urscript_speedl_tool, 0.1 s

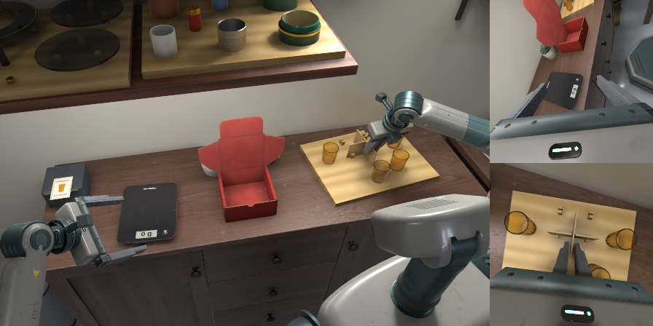R 413 893 925, -10 94 33, 95 0 30, 14. L -293 781 549, 45 66 60, 49 38 -78, 128. Base. Camera 961, -1 72 70, 100 1 0

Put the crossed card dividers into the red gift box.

speedl(in_tool([0.034, 0.000, -0.064, 0.00, 0.00, 0.00]), a=5) # right
rq_move(227) # right
speedl(in_tool([0.000, 0.000, 0.000, 0.00, 0.00, 0.00]), a=5) # left
rq_move(0) # left
set_base([0.000, 0.000, 0.00])
